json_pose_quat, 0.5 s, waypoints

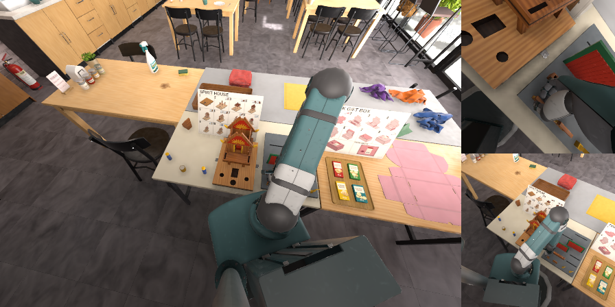R 232 -149 30, -53 21 -82, 76 -32 -57, 1, tips 19 58 116, 22 73 99, 5 75 105. Base. Head -17 58. Camera 5 153 864, 51 -15 -85, -29 -96 0
{"arm": {"position": [0.232, -0.149, 0.030], "rotation": [0.246, -0.792, -0.531, 0.173], "gripper": 0.001, "thumb": [0.019, 0.058, 0.116], "index": [0.022, 0.073, 0.099], "middle": [0.005, 0.075, 0.105]}, "base": [0.000, 0.000, 0.000], "head": [-0.296, 1.012]}

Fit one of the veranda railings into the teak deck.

{"arm": {"position": [0.233, -0.149, 0.052], "gripper": 0.000, "thumb": [0.022, 0.079, 0.099], "index": [0.022, 0.070, 0.100], "middle": [0.005, 0.072, 0.106]}}
